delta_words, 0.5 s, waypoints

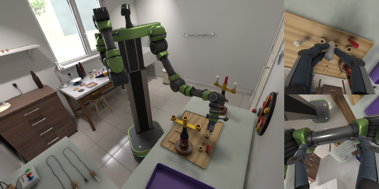R -241 214 902, 0 100 0, 28 0 -96, 126, tips 0 -75 146, 12 74 147, -12 74 147. L 386 762 654, 1 100 0, -44 0 -90, 9, tips 0 13 144, 12 -14 146, -12 -13 146. Base. Camera 1662, -7 53 85, 99 13 0

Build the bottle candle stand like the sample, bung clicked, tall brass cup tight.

R right 0 tipaway 0 L left 83 up 106 away 20 cw 5 close 9t500479490i500517492m500518492 B500500500
